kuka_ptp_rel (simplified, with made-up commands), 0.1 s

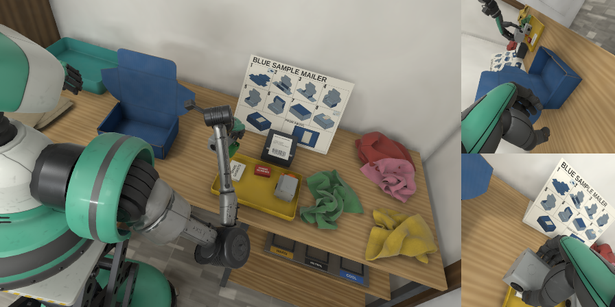R joints 6 43 11 130 31 -94 34, 440 -356 159, 0 0 -100, 95 -32 0, 60, tips 16 8 125, 21 85 125, 4 81 125, -12 79 122, -28 86 110. L joints 29 34 -4 112 73 -92 -75, 495 199 189, 47 -5 -88, 9 100 0, 31, tips 15 -24 124, 21 -70 125, 4 -70 125, -13 -70 122, -27 -72 109. Torso joints 255. Base. Camera -229 -397 854, 67 1 -75, 17 -98 14

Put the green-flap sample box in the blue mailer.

R: PTP_REL {A1 3.83, A2 -0.96, A3 -5.21, A4 -0.50, A5 -2.00, A6 -0.89, A7 1.73}
R: GRIP(45.3)
L: GRIP(31.3)
